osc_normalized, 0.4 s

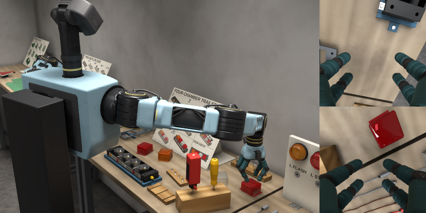R 483 -442 968, 1 0 -100, 72 -70 0, 30, tips 18 -23 131, 19 23 131, -19 23 131, -19 -24 131. L 506 322 968, 1 0 -100, -100 4 -1, 66, tips 19 41 130, 19 -42 131, -19 -41 131, -19 41 131. Base. Camera -686 -912 1666, 75 58 -33, 61 -79 -1

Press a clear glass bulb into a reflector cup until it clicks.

[0.031, -0.005, -0.018, 0.001, 0.007, 0.000, 0.45, 0.000, 0.000, 0.000, 0.000, 0.000, 0.000, 0.000, 0.000, 0.000, 0.000, 0.000, 0.000, 0.028, -0.001, -0.013, 0.001, 0.005, 0.000, -0.19, 0.000, 0.000, 0.000, 0.000, 0.000, 0.000, 0.000, 0.000, 0.000, 0.000, 0.000, 0.000, 0.448, -0.065, 0.172]
